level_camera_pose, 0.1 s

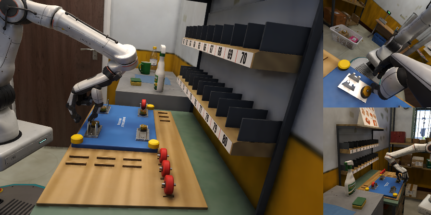R -265 361 857, -4 100 0, -100 -4 -8, 28, tips 24 46 175, 34 94 178, 9 95 178, -14 57 94, -30 56 84. Base. Camera 423, 4 31 95, 99 -12 0
R434590464496600500400496492028t500500500i500500500m500500500r500500500l500500500 B500500500

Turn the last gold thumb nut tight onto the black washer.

R441591464496600500400496492033t495494501m500499500
